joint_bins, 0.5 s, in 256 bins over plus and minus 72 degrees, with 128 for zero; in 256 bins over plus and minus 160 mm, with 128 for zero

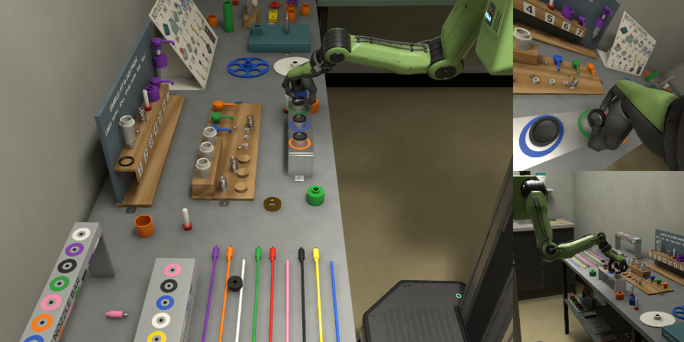R joints 0 26 106 -79 46, 469 -350 102, -1 0 -100, 77 -64 0, 18, tips 17 23 106, 17 69 108, 6 44 65, -10 42 57. Torso joints 815. Base. Camera 510 924 857, 6 -78 -62, -100 -5 -3

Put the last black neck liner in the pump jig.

127 128 127 131 127 44 128 128 129 127 130 128 128 128 128 128 128 128 128 128 128 128
